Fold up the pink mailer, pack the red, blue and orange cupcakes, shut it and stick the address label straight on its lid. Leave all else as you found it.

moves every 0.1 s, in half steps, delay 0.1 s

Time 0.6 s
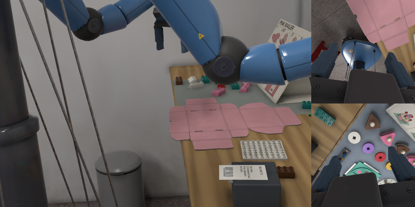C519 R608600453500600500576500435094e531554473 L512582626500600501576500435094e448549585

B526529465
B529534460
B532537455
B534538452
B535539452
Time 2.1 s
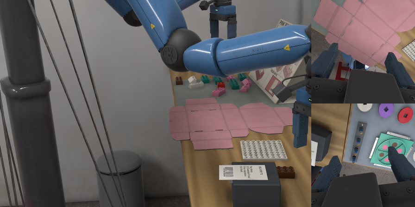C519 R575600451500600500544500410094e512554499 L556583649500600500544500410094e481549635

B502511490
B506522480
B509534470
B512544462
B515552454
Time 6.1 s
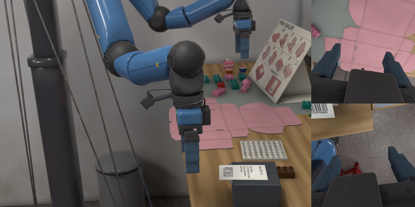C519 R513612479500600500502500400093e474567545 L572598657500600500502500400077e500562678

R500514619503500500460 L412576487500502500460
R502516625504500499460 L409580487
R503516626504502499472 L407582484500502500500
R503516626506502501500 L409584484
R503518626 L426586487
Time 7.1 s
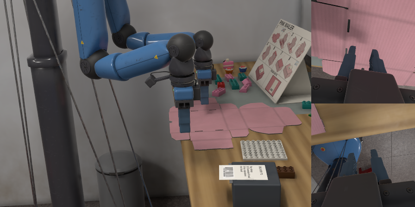C519 R513621547500600504501504400030e450579586 L538640651500600500499500400030e465578685

R501518628506500501500
R503516626504500499500
R504518628506502498500
R503520626
R504534608504500499500
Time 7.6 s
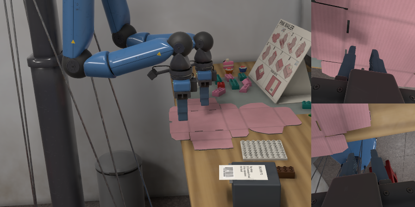C519 R514625582500600507499507400030e436578587 L538640651500600500499500400030e466578685

R504548584504500499500
R502556548
R502554516
R501532502
hold
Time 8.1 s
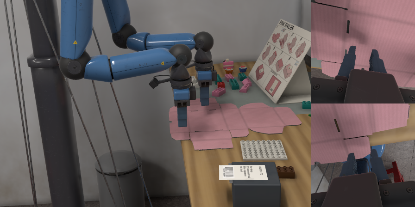C519 R514638597500600509499509400030e435578583 L538640651500600500499500400030e465578685

hold
R501500502
hold
R500510500 L499510498
R497526500 L497530500
R497536500 L497540500
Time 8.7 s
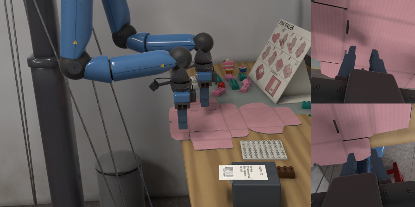C519 R514640597500600509499509400030e435578583 L538642651500600500499500400030e466578685

R497536500500502500500 L497540500
R498532501 L497532500
R498528501 L497520500
R498522501 L498514501
R498514501 L497514502
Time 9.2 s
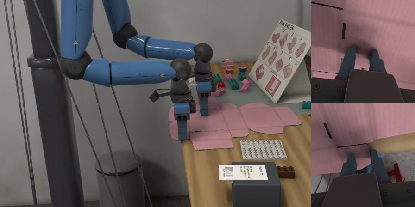C519 R514649597500600509499509400030e435578583 L537650651500600500499500400030e466577685

R500510503 L497516502500502500500
R501504509
R502504513
R503502510
R503498510
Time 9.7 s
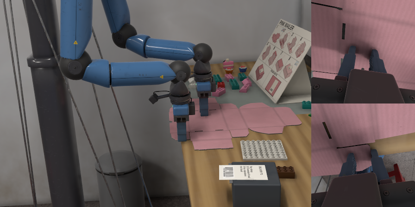C519 R513651598500600508499508400032e436578582 L537650651500600500499500400030e466577685

R503490510
R504482512
R504476512
R505472514
R506472518
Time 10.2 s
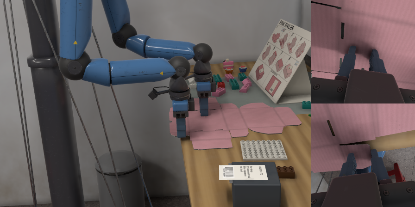C519 R513647599500600508498508400031e435578582 L537650651500600500498500400030e466577685

R505474521
R506476525
R505482516510500500500
R505494494523498501500
R505512476532500499500
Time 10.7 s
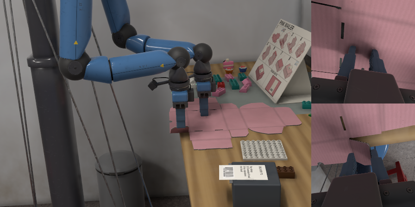C519 R513640602500599512498512401030e435578581 L537650651500600500498500400030e466577685

R502532472533500498500
R501540477526500498500
R502534489514500499500
R503520500
R503508510
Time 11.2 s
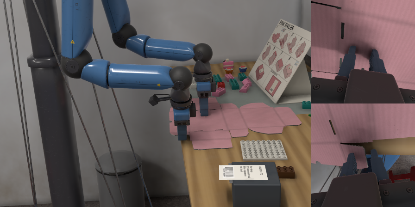C519 R513648597500594534499534406030e435578587 L537650651500600500498500400030e466577685

R502494516
R501480514500500500500
R502470516497500500500
R502466523493500500500
R501470529486500501500
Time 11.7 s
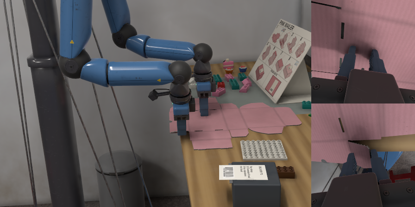C519 R513644601501595532499532405030e434578586 L537650651500600500498500400030e466577685

R502478533478500501500
R504486539474500502500
R504494546474500502500
R504502549483500500500
R502506548493500500500
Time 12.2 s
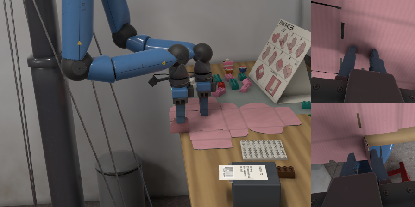C519 R513639612500599511499511401030e437578580 L537650651500600500498500400030e466577685

R503512542
R503522538
R504526532
R502528523
R502526516
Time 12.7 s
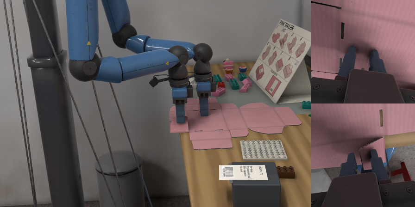C519 R514644622500600509499509400030e443579580 L537650651500600500498500400030e466577685

R501524509
R501518504
R501508502
hold
hold
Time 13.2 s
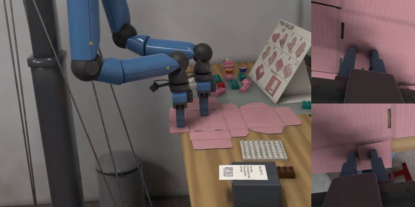C519 R514649624500600510499510400030e444579580 L537650651500600500498500400030e466577685

hold
hold
R506502501
hold
hold
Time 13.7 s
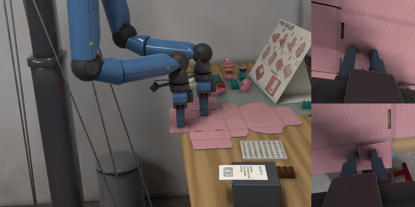C519 R514649624500600510499510400030e444579581 L537650651500600500498500400030e466577685

hold
R518486497
R537468493
R559458487500502500500
R574456476
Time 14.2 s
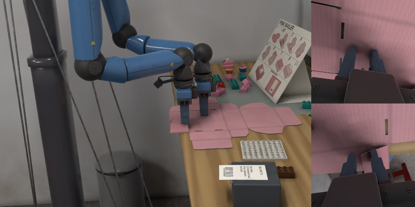C519 R519644623500600510498510400030e446579582 L537650651500600500498500400030e466577685

R581472458
R582490446
R581498438
R582500436
R582502436
